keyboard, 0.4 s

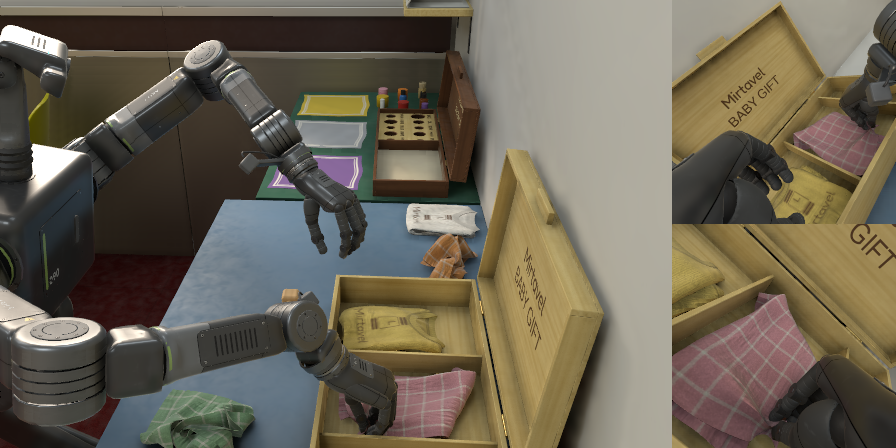R 42 735 741, 1 100 -1, 100 -1 4, 0, tips 11 39 125, 21 50 125, 2 49 126, -13 46 122, -26 49 109. L -11 569 984, 11 98 -19, -82 19 54, 31, tips 15 -24 124, 21 -70 126, 4 -70 125, -13 -71 122, -27 -72 109. Base. Camera 1561, -1 47 88, 100 1 0

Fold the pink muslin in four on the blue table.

R> r3 thumb 0 1 0
